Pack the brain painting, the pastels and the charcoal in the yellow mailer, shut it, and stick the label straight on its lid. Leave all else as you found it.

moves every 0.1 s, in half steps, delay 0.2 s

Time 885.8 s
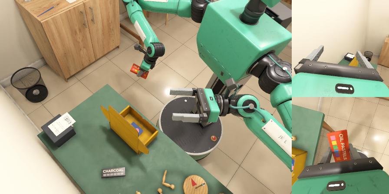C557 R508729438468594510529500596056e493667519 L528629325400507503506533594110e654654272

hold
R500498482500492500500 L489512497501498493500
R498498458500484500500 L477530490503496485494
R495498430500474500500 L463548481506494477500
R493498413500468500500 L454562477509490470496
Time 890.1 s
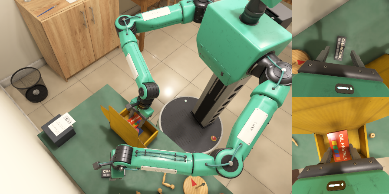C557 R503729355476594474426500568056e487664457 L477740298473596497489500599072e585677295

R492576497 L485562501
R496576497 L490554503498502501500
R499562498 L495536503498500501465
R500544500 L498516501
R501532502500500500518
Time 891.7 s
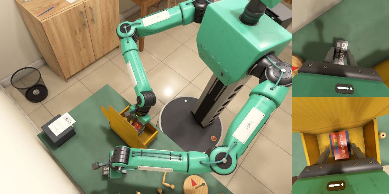C557 R502743355476593473426500567074e489673456 L474745300472596497490500600039e582680298

R434452551480478508500 L495394537
R430458551478476509500 L494392535
R434462546479474511500 L495392534
R440464541477474512500e502484594 L495394534
R447464537477474512500 L495394534
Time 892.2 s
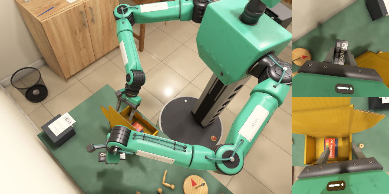C557 R487727366476586454415504552074e484664479 L473716309472596497490500600039e580667295

R453462531477474512500 L496392536
R462464522478476509500 L500396538e480448513
R468464517478476509500 L508400541e483448511
R473464512479476511500e506492524 L524410553498496501500e490456507
R478466509481478510500e506488528 L539426565499492503500
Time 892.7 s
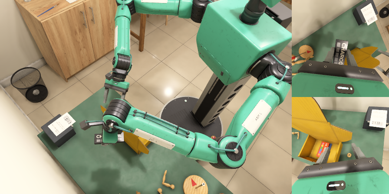C557 R473718374482571432405504530074e486660501 L471687319472596497490500599039e576654297

R485472510484482508500e504486520 L555450575499488503500
R490480507489488506500 L568470577498486505500
R496490502495494503500 L574488576498486505500
L576500575498486505500
L573516574498482505500
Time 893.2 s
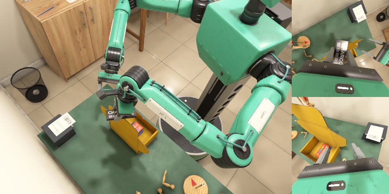C557 R468711376489559420401500514074e488657510 L484673338469595492480502598039e577646296

L569534570497478506500
L552562552496472509500
L535588531496468509500
L516602509496470509500
L502606495496470509500
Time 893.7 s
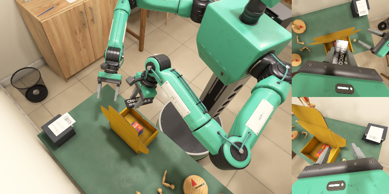C557 R468711376489559420401500513074e488657510 L500683356465592482460503592039e577651295

L496606488497472511500
L493606488497472511500
L495604487496472509500
L496594488496474509500
L498572492497482508500
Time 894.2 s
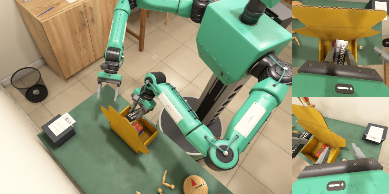C557 R468711376489559420401500513074e488657510 L500712354464587468436502577039e577666298

L499548494498488505500
L501524497
L502506499498498501500
hold
hold
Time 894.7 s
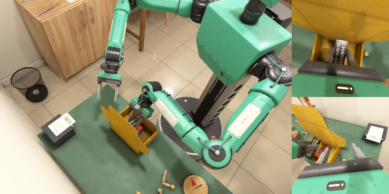C557 R468711376489559420401500513074e488657510 L499727352464585461427500568039e577676301

L502496499
hold
L503498496
R505498497 L503498496
hold
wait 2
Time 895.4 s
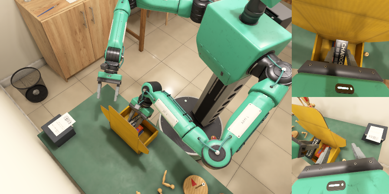C557 R468711376489559420401500513074e488657510 L499727352464585461427500568039e577676301

L500514496
L496534493
L493554490
L492566489
L495564491501500502500e505524509
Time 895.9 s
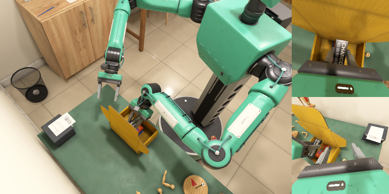C557 R468711376489559420401500513074e488657510 L498731351464585461427501568039e577678302

L497554495
L501540497
L502528499500500500519
L502514499
hold
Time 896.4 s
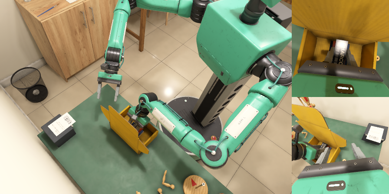C557 R468711376489559420401500513074e488657510 L496747349464585461426500568040e579684304

hold
hold
L502498499
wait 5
L503500501
hold
hold
